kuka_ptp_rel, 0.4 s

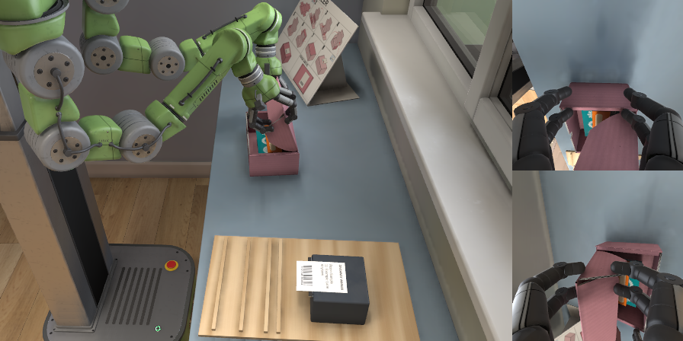R joints -40 -7 62 67 122 123 -13, 514 80 901, 47 5 -88, -88 -8 -47, 32, tips 19 -23 131, 18 25 131, -18 30 133, -18 -28 133. L joints 23 -14 73 50 79 -150 -130, 473 289 825, 3 -29 -96, 100 9 0, 75, tips 18 46 147, 18 -46 146, -18 -46 147, -18 46 147. Torso joints 632. Base. Camera 492 -992 1623, -3 77 -64, 100 4 0

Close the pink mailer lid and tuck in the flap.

R: GRIP(30.2)
R: SET_middle({middle_x 0.0, middle_y -5.0, middle_z -1.6})
R: SET_ring({ring_x 0.0, ring_y 3.7, ring_z -1.7})
L: GRIP(75.1)
